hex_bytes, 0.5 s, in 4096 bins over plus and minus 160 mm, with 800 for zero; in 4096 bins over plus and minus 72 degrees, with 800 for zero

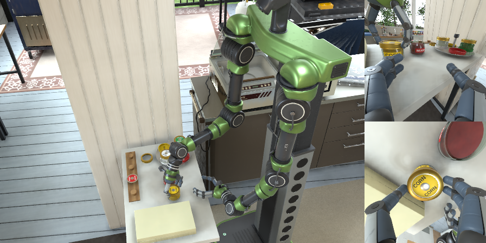R -118 1415 1179, 0 100 0, 54 0 84, 70, tips 0 -44 145, 12 43 146, -12 43 146. L 23 1438 1229, -89 1 46, 46 1 89, 88, tips 0 53 146, 12 -52 147, -12 -52 147. Base. Camera 2336, -3 63 78, 100 5 0

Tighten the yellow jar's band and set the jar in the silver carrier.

7F88027FC7F37FD2995F58007DE80D8008158018008148018028037FD8008008004DD800800800800800800800800800800800800
